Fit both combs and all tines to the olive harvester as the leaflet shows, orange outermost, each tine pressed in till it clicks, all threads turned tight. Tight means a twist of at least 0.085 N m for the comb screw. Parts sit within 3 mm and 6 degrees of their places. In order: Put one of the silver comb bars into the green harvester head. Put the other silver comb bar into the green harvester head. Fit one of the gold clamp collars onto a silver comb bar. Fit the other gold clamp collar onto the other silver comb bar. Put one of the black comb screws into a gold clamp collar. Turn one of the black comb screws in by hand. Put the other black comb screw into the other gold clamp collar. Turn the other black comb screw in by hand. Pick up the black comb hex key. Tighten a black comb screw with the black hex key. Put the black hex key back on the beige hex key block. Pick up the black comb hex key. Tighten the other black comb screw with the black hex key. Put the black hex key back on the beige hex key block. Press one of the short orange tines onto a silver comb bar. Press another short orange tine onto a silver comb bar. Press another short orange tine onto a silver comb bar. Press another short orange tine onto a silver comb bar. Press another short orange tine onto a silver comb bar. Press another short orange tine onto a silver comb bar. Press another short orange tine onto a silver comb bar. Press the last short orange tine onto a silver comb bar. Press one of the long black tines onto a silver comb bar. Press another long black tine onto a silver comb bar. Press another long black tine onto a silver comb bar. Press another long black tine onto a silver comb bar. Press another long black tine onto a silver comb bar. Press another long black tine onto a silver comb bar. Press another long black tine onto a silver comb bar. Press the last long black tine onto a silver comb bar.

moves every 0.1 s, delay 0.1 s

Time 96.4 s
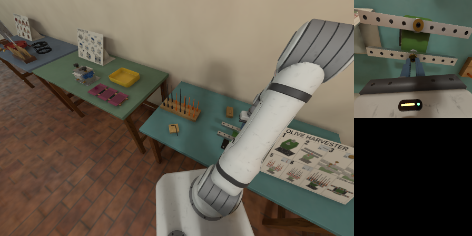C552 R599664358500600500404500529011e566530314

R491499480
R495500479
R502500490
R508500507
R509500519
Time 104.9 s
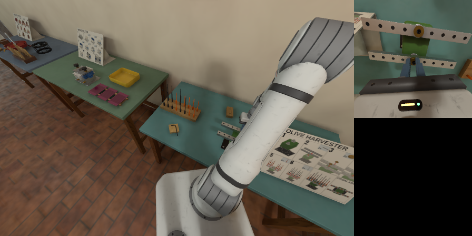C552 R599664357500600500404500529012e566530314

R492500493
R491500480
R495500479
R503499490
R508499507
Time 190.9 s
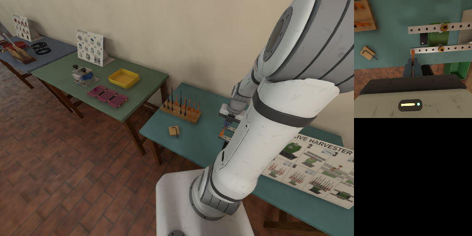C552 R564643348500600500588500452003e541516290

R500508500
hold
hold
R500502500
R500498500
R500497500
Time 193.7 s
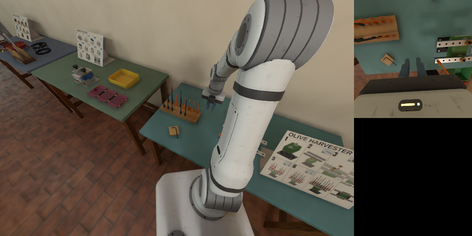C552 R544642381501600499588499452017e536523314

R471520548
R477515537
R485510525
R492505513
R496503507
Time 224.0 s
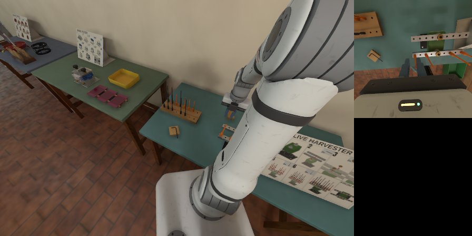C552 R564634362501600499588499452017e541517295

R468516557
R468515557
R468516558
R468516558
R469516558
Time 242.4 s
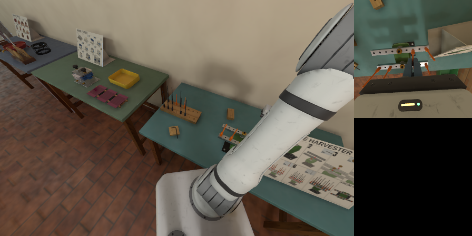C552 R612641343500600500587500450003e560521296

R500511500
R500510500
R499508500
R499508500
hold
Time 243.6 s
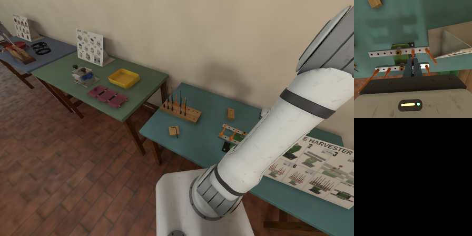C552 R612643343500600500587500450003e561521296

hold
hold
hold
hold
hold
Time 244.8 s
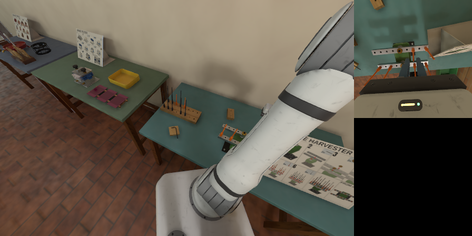C552 R610635345500600500587500450017e556519294

R458495538
R453507542
R452511544501500501500
R451511544
R451511544
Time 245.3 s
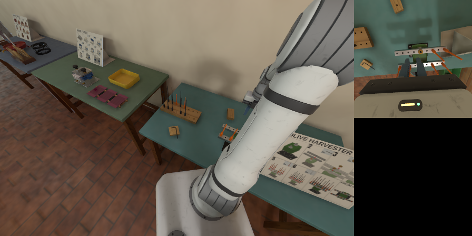C552 R588634364500600499587499450017e550520301

R451511544
R451511545
R451511544
R451512544
R451512544
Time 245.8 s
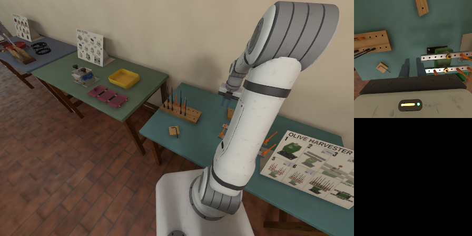C552 R564639385501600499587499450017e544525316

R451512544
R451511544
R452511544
R452511544
R451512544
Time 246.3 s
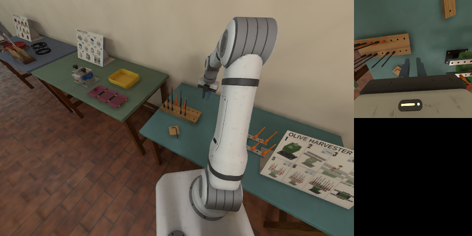C552 R540644407501600499587499450017e535535332

R452511543
R453511541
R461509535
R472507525
R484504515
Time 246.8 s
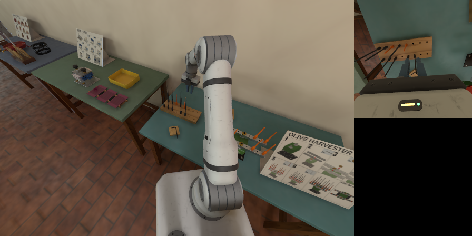C552 R518649426501600499587499450017e525548345

R492501508
R496500504
hold
hold
hold
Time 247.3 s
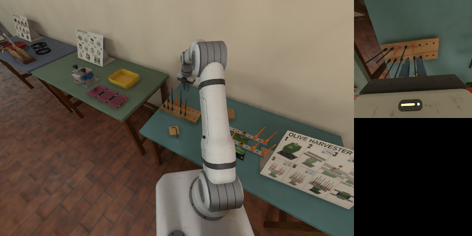C552 R515650430500600500587500450017e524550347

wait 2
R500512500
R500526499
R500542499
R500547500
R500543500
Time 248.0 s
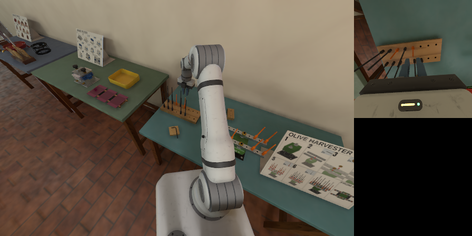C552 R515664430500600499587500450017e523556352

R500531500
R500516500501499501500
hold
hold
hold
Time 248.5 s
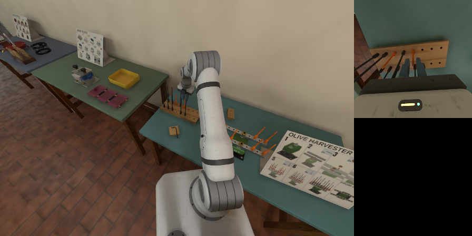C552 R515673430499600500587501451017e523560354

hold
R500499500500500500482
hold
hold
hold
hold
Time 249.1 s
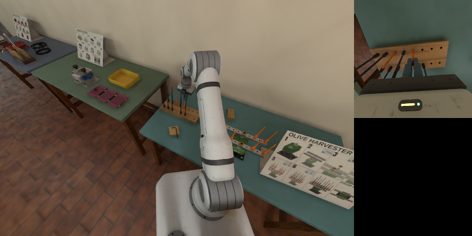C552 R515673430499600500587501451004e523560354

hold
R500493499
R501480499
R504463496
R511449490
R520447480
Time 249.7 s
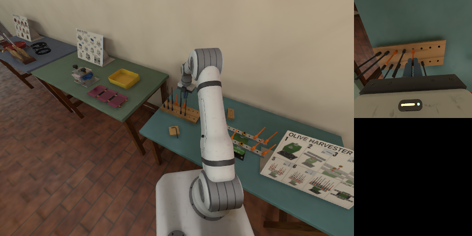C552 R516663429499600500587501451003e525553349

R531455468
R539468460
R544478456
R546485454
R547488453499500499500
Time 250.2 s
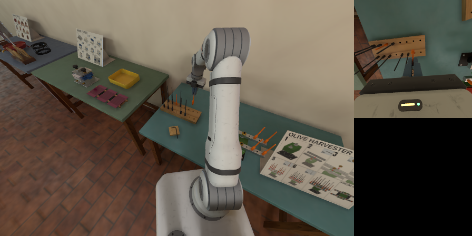C552 R533645412499600501587501451003e534534331

R548489452
R548489452
R548489452
R547490453
R547490453
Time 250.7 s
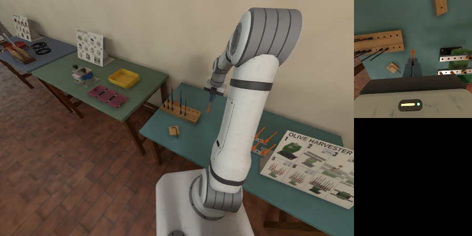C552 R556639388499600501587501451003e543524313

R547490453
R547489453
R546489454
R540491461
R529494472
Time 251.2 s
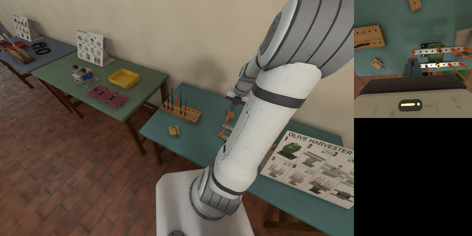C552 R579634365499600501587501451003e547518298

R517497484
R509498492
R505499496
hold
hold
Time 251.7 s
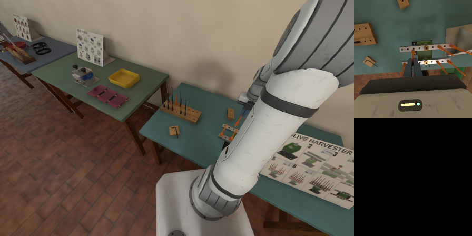C552 R586633359500600500587500451003e548518295

hold
hold
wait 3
R499507498
R499513497
R499516497
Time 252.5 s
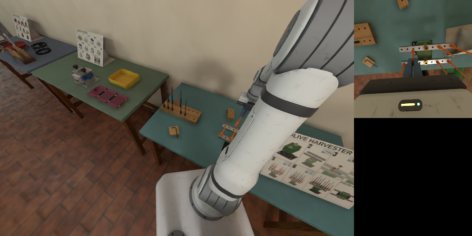C552 R586635358500600500587500451003e549518296

R500515499
R500514499
R500513500
R500511500
R500511500
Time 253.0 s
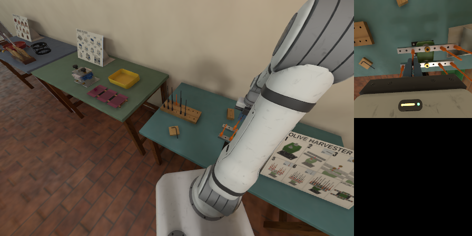C552 R586642358500600500587500451003e551520300

R500510500
R500509500
R499509500
hold
hold
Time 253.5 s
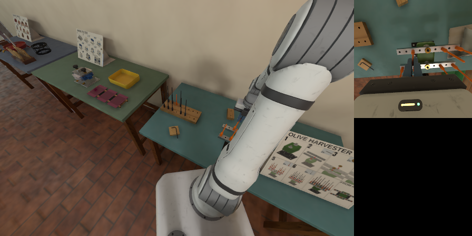C552 R586643358500600501587500451003e552520301

R499503500
R499498500
R499497499
R499497499
hold
hold
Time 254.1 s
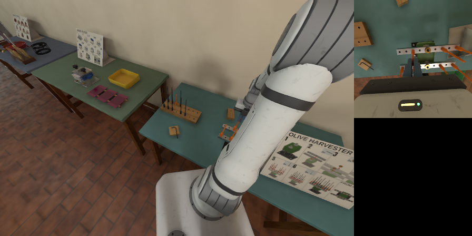C552 R586643358500600501587500451003e551520300

R499497500499500500514
hold
hold
hold
hold
hold
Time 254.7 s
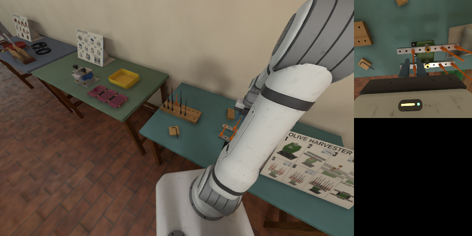C552 R585643358500600500587500451017e551520300

hold
hold
R501493500
R500479500
R493470506
R479469518
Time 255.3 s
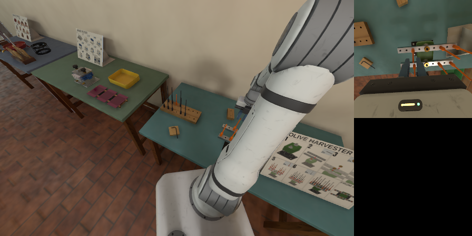C552 R585636359500600500587500451017e548518297

R466481532
R457496542
R453507545
R451511545
R450511545501501501500
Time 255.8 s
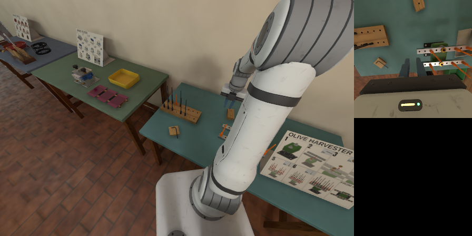C552 R564633377501600499587499451017e543520305

R450511545
R451511546
R451511546
R451511546
R450511545
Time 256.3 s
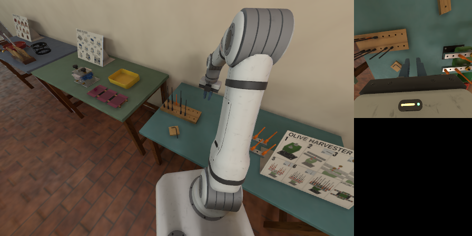C552 R540638400500600499587499450017e536528323

R450512546
R451512546
R451511546
R451511545
R452511545
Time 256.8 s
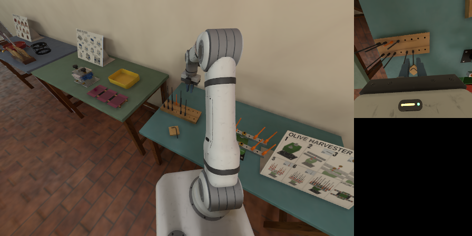C552 R515644423500600499587499450017e524543341

R453511544
R461511537
R474512524
R487511512
R495507506
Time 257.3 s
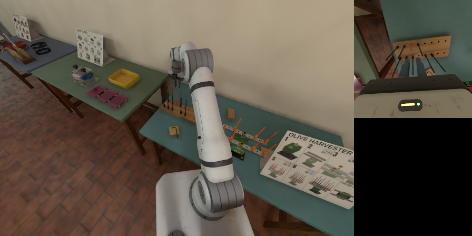C552 R499649438500600499587499450017e516559352

R498503503
hold
hold
hold
R500500500
hold
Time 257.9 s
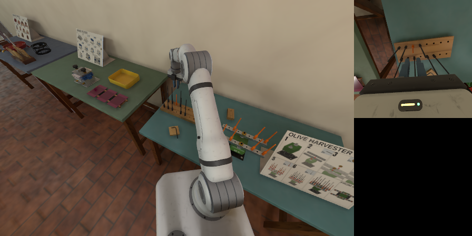C552 R498650439500600500587500450017e516560353

hold
R500512500
R500526500
R500542500
R500547500
R500542499
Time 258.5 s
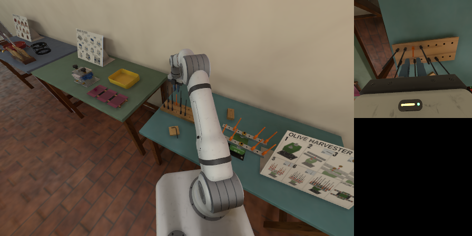C552 R498664439500600500587500450017e515566356

R500531500
R500516500
hold
hold
hold
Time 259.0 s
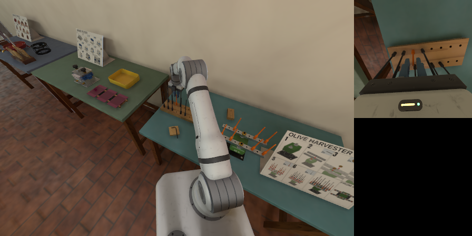C552 R498673439500600500587500450017e514570358

hold
R500500499500500500482
hold
hold
R500499500
hold
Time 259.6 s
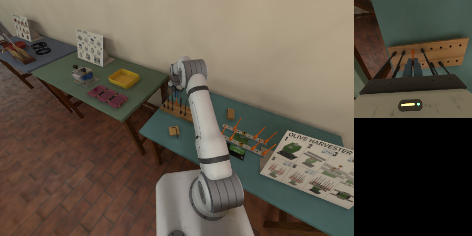C552 R498673439500600500587500450004e514570358

hold
R500498500
R500485500
R500469500
R500449500
R500437499
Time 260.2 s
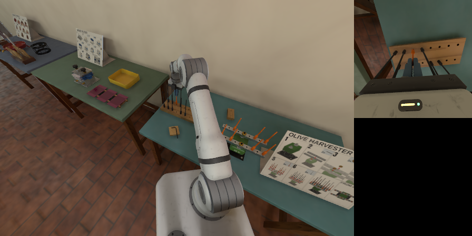C552 R498665439500600500587500450003e515565356

R500430500
R501430499
R505432495
R512436489
R526450475
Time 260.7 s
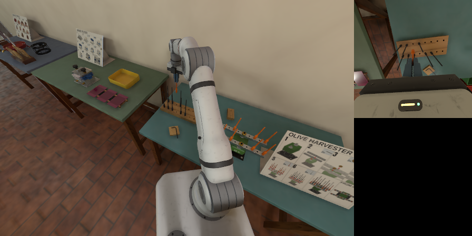C552 R499631437500600500587500451003e518551347

R539469463
R547489454
R549501452
R550508451
R550510451
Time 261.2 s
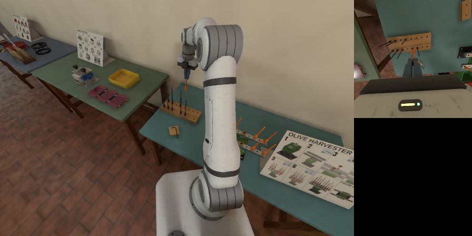C552 R519621418499600500587501451003e529532328

R551510450
R550511451
R550511452
R550511452
R550510451
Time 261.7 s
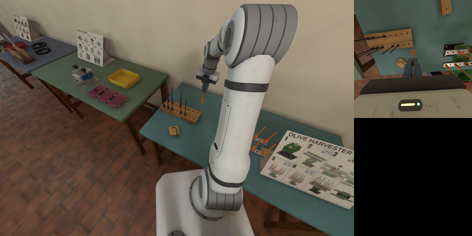C552 R545627394499600501587501450003e538522311

R550510451
R550510452
R547510455
R536507465
R524505477499500499500
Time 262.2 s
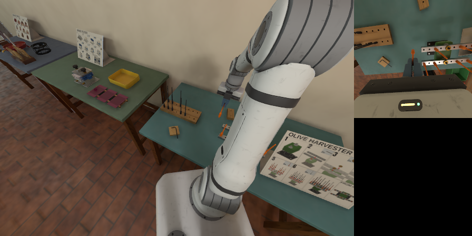C552 R568632370499600501587501450003e544518299

R513502489
R507501494
R503500497
hold
hold
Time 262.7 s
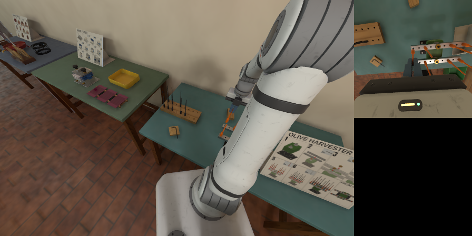C552 R574633365500600500587500450003e544518297

hold
hold
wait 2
R500506499
R500512498
R500516498
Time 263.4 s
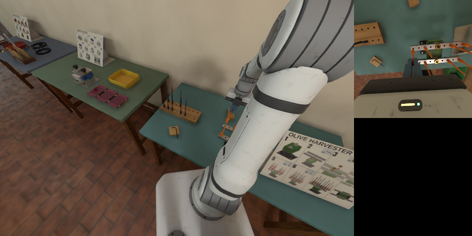C552 R574634365500600500587500450003e545518298

R500515499
R500514499
R500513500
R500512500
R500511500
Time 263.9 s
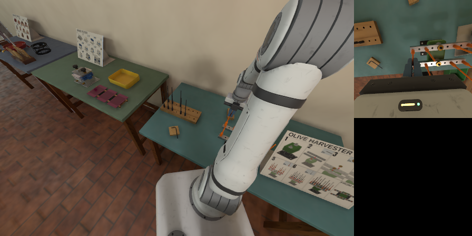C552 R574641365500600500587500450003e547520302

R500510500
R500508500
R500508500
hold
hold
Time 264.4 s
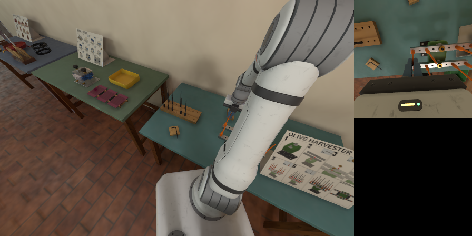C552 R574643365500600501587500450003e547520304

hold
R500502500
R500498500
R500497500
hold
hold
